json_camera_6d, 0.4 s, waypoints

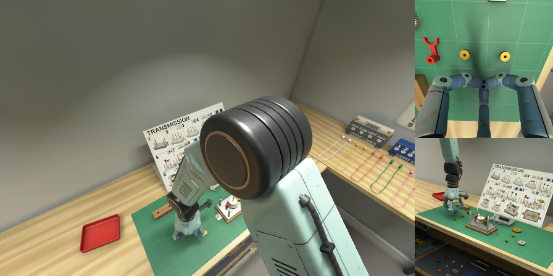R -66 354 668, 0 75 66, 12 66 -74, 9, tips 0 -12 131, 11 6 131, -11 6 131. Base. Camera 724, 0 -75 -66
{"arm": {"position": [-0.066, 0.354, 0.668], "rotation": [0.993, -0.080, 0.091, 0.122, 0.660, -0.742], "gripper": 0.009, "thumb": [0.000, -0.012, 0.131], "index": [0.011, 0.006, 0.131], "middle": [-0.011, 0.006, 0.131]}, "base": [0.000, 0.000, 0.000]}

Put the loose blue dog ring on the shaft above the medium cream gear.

{"arm": {"position": [-0.041, 0.307, 0.647], "rotation": [1.000, 0.001, 0.000, 0.000, 0.659, -0.752], "gripper": 0.000, "thumb": [0.000, -0.005, 0.127], "index": [0.001, 0.001, 0.124], "middle": [-0.001, 0.001, 0.124]}, "base": [0.000, 0.000, 0.000]}
